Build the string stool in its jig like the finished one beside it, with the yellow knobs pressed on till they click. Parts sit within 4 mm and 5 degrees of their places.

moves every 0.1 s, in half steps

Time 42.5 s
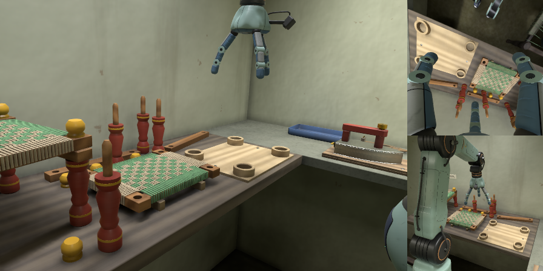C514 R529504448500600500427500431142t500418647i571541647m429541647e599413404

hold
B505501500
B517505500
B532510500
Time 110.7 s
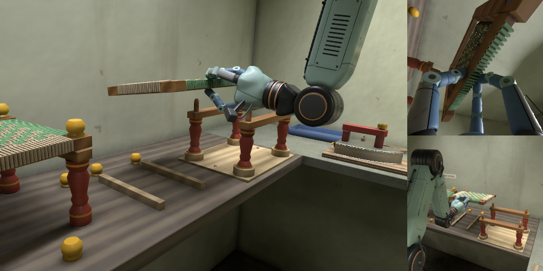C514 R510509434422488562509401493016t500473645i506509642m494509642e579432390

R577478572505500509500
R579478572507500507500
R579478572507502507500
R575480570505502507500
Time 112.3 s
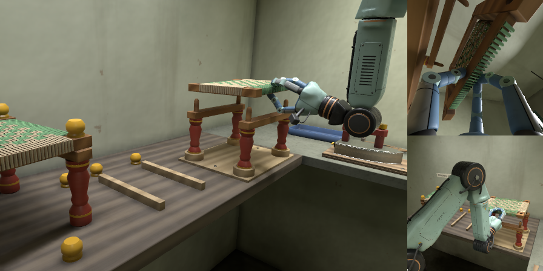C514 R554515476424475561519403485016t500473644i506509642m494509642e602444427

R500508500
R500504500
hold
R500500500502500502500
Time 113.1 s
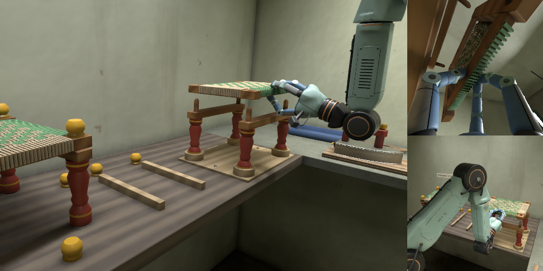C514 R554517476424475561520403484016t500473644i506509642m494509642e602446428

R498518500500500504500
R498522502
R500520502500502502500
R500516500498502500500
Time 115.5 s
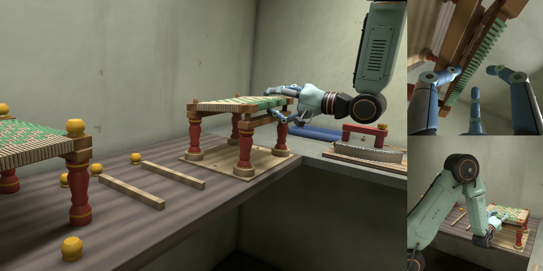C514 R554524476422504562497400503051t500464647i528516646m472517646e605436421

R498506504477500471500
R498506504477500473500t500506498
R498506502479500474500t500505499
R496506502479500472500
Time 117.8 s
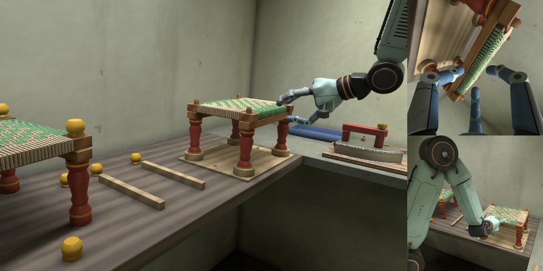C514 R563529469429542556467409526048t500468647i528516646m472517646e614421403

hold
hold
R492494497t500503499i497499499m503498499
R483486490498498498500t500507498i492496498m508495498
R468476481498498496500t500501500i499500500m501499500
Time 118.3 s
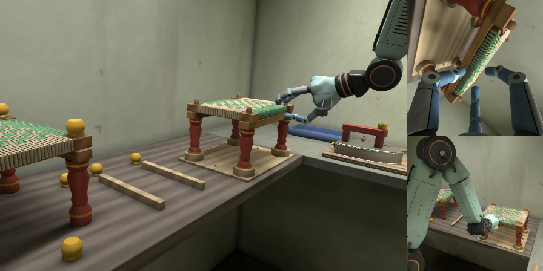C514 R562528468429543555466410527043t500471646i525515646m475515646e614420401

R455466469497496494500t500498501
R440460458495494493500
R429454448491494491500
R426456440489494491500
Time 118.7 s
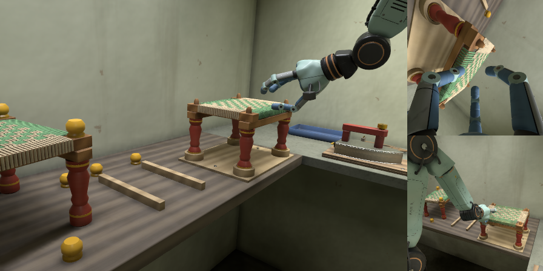C514 R547518457430550550460413530045t500469647i526515646m474515646e616414388

R424458434487494491500
R425464432485496490500
R423470428481496490500
R425480424479496488500
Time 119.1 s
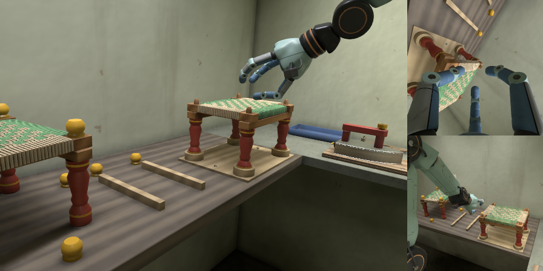C514 R531511441433561542452421538045t500469647i526515646m474515646e620411377

R428488422479496486500
R426496416479494486500
R429502412480494484500
R433508409480496482500
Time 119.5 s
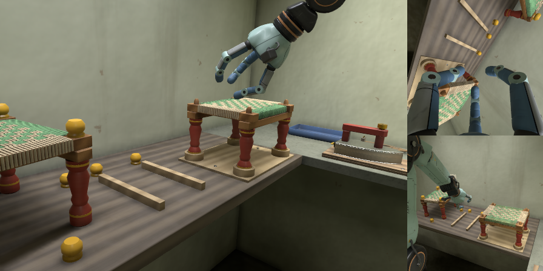C514 R518510426438573531443432547045t500469647i526515646m474515646e618411376

R435514405480496482500
R441518406482494482500
R447522406482494480500
R451524407484494478500
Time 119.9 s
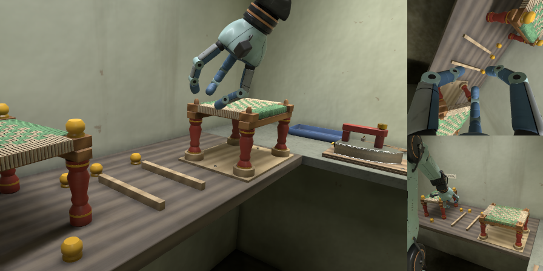C514 R506514405450584519433448553045t500469647i526515646m474515646e609413377

R454528403486494478500
R460530403486494478500
R466532404486494476500
R470534404490494477500
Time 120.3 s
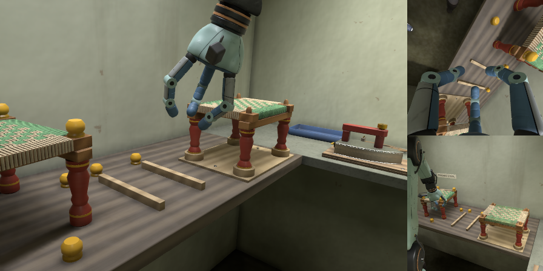C514 R497522381467594508422468554045t500469647i526515646m474515646e595418375

R474538403492494479500
R478540401492494477500
R482542400492494477500
R488546402494494477500
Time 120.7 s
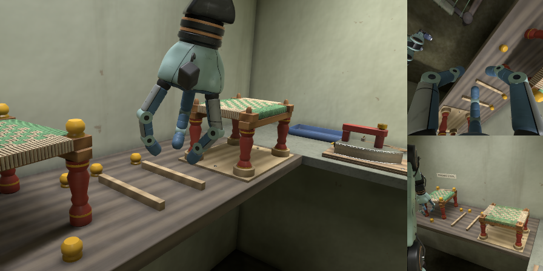C514 R493531359484599502416485552045t500469647i526515646m474515646e581426368

R493546407494494477500
R496540417496494479500
R499534434498496484500
R503524456499498490500
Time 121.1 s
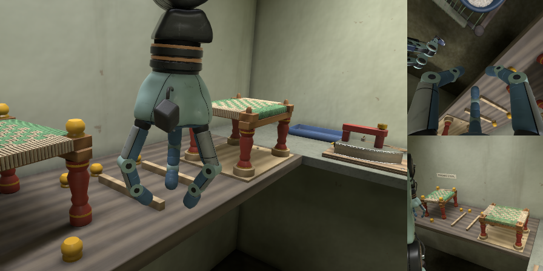C514 R493539343497600500413497549045t500469647i526515646m474515646e570434360

R503514474499498494500
R502508484
R501506492
hold
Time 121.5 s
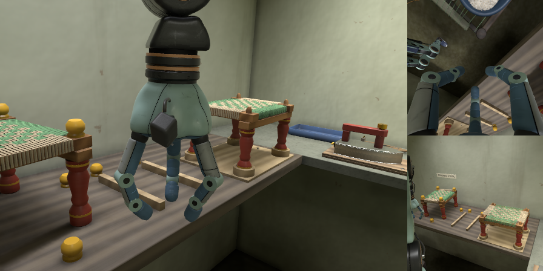C514 R494541339500600500412500548045t500469647i526515646m474515646e568436358

R500500500
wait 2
B501500500
B508503500
B520507500
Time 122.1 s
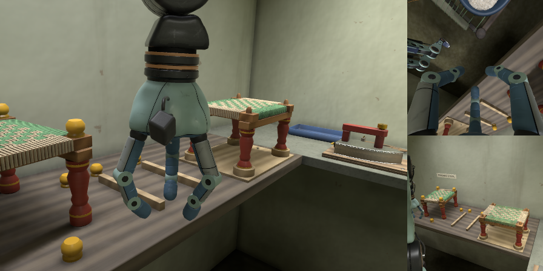C514 R493541340499600500412499548045t500469647i526515646m474515646e567436359

B534512500
B545517500
B553520500
B555520500
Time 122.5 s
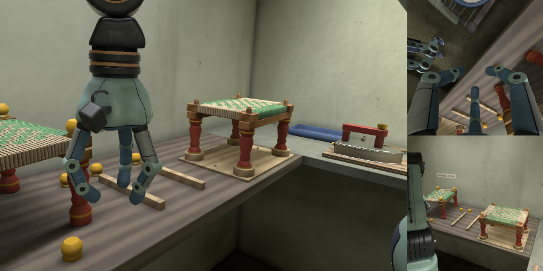C514 R473541350500600500412500548045t500469647i526515646m474515646e550436367

B553519501
B547517501
B538514500
B526510500
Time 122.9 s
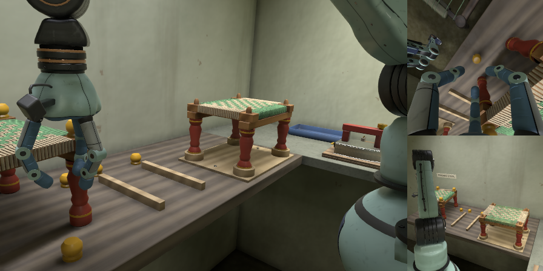C514 R454541359500600500412500548045t500469647i526515646m474515646e530436377

B512505500
hold
hold
hold
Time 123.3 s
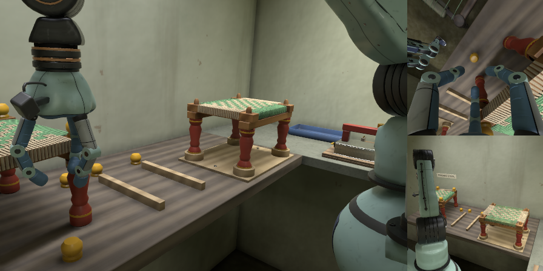C514 R453541359499600500412500548045t500469647i526515646m474515646e527436379

hold
hold
hold
hold
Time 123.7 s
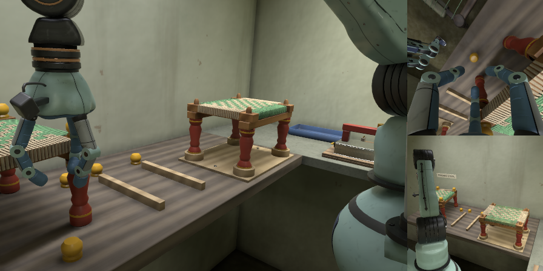C514 R453541359500600500412500548045t500469647i526515646m474515646e527436379

R500510500
R500522500
R502542500
R502558500
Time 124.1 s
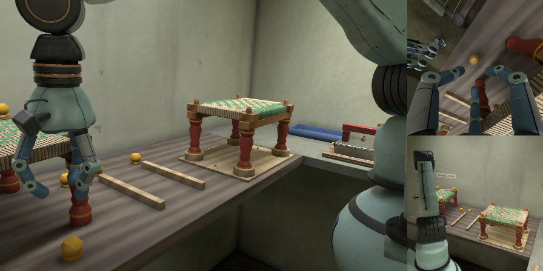C514 R453546359500600500412500548045t500469647i526515646m474515646e526438378

R504570500
R504572500
R502562500
R500548500
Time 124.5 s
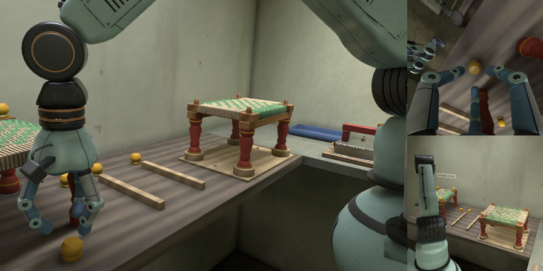C514 R454562359500600500412500548045t500469647i526515646m474515646e521444377

R502544500
R500540500t500507500i496497501m504498501
R500532500t500512500i490494501m510495501
R500524500t500504500i498498500m503499500
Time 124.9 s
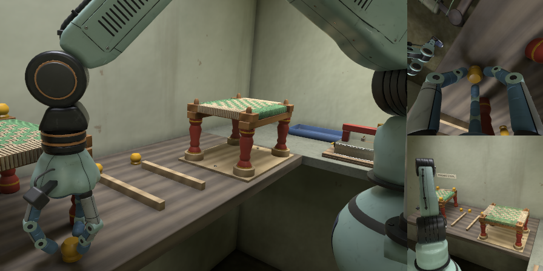C514 R454570359500600500412500548032t500477647i521512647m479513647e517449377

R502514500t500505498i493496497m507496497
Rt500503499i496498499m504497499
Rt500505499i494497499m505497499
Rt500507498i491495497m508495497
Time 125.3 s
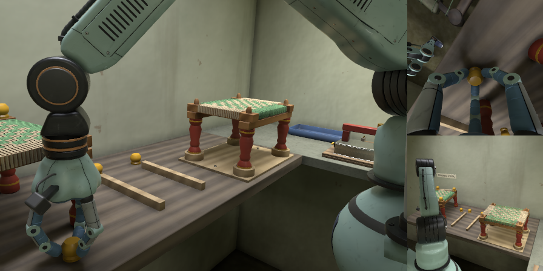C514 R454571359500600500412500548028t500478646i519511647m481511647e517449377

R500498500t500509496i488493494m512493494
R500490500
R504480504m511494495
R512470515
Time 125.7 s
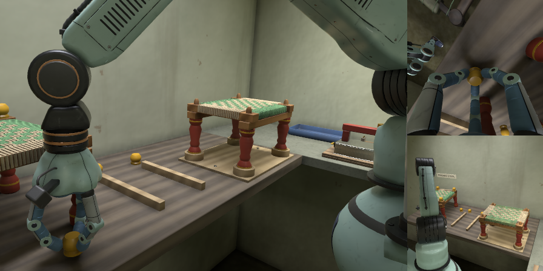C514 R454569360499600500412500548026t500479646i518511646m481511646e518448377

R525460529
R541460546
R554460562500500498500
R563460571
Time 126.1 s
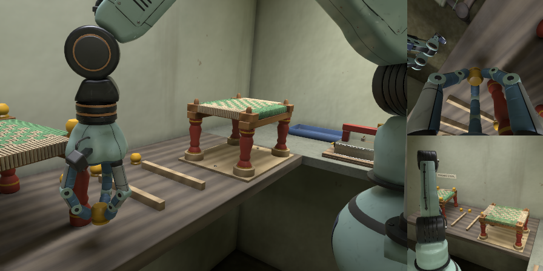C514 R464559371500600500412500548026t500479646i518511646m481511646e526438383

R565458573
R563460571
R565460571
R565460571
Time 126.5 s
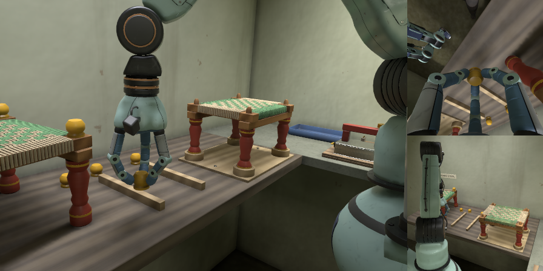C514 R476551385499600500412500548026t500479646i518511646m481511646e539427391

R563458573
R565458573
R563460571
R565460573
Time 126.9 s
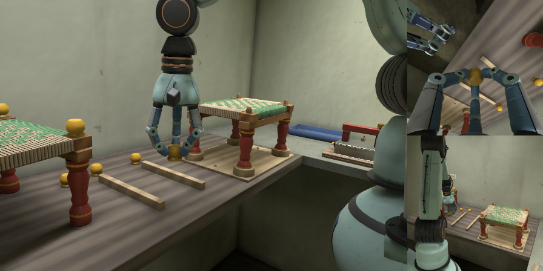C514 R492541403499600500412500548026t500479646i518511646m481511646e553419397

R565460573
R563458571
R563458571
R563460571
